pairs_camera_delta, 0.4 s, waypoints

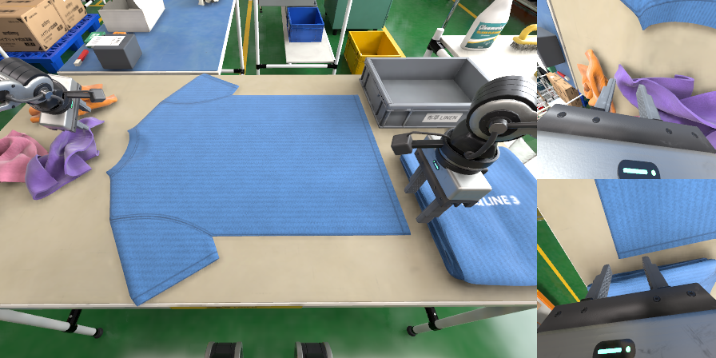R 280 43 461, 0 61 79, 0 -79 61, 54. L -477 -158 636, -23 6 97, -7 99 -8, 38. Base. Head 0 53. Camera 485, 0 -60 -80

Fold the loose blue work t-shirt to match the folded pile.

R: position x=+0 y=+0 z=+0 | L: position x=+14 y=-9 z=-47 rotation rx=-6.3 ry=+2.1 rz=-1.6 | base forward=+0 left=+0 turn_left=+0.0
